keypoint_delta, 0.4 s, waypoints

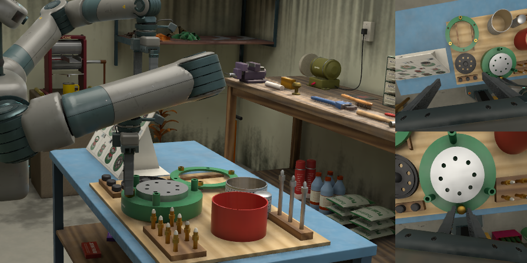R -172 558 1711, 1 100 -1, 16 -1 -99, 33. L -155 321 2000, 0 100 0, 40 0 -92, 128. Base. Camera 646, 1 22 98, 100 -4 0

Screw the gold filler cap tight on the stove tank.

R502501497464499477536500523 L500500500499500500499500500 B500500500
